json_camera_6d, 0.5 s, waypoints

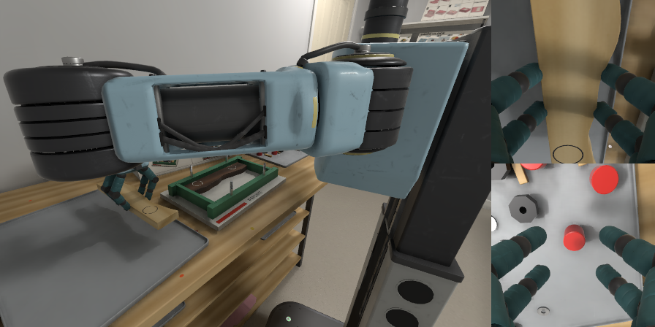R 68 -150 1072, -4 92 39, -83 19 -52, 40, tips 19 -28 131, 19 28 131, -19 28 131, -19 -29 131. L -281 86 555, -4 92 39, 59 -30 75, 41, tips 19 28 130, 19 -30 131, -19 -29 131, -19 24 130. Base. Camera 376, 4 -92 -39
{"right": {"position": [0.068, -0.150, 1.072], "rotation": [0.551, 0.345, -0.760, -0.834, 0.187, -0.519], "gripper": 0.040, "thumb": [0.019, -0.028, 0.131], "index": [0.019, 0.028, 0.131], "middle": [-0.019, 0.028, 0.131], "ring": [-0.019, -0.029, 0.131]}, "left": {"position": [-0.281, 0.086, 0.555], "rotation": [-0.808, -0.257, 0.530, 0.588, -0.298, 0.752], "gripper": 0.041, "thumb": [0.019, 0.028, 0.130], "index": [0.019, -0.030, 0.131], "middle": [-0.019, -0.029, 0.131], "ring": [-0.019, 0.024, 0.130]}, "base": [0.000, 0.000, 0.000]}

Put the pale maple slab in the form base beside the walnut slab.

{"right": {"position": [0.068, -0.150, 1.072], "rotation": [0.551, 0.345, -0.760, -0.834, 0.187, -0.519], "gripper": 0.041, "thumb": [0.019, -0.028, 0.131], "index": [0.019, 0.029, 0.131], "middle": [-0.019, 0.028, 0.131], "ring": [-0.019, -0.029, 0.131]}, "left": {"position": [-0.278, 0.037, 0.536], "rotation": [-0.818, -0.250, 0.517, 0.574, -0.302, 0.762], "gripper": 0.027, "thumb": [0.019, -0.004, 0.116], "index": [0.019, 0.019, 0.104], "middle": [-0.019, 0.019, 0.104], "ring": [-0.019, -0.021, 0.101]}, "base": [0.000, 0.000, 0.000]}
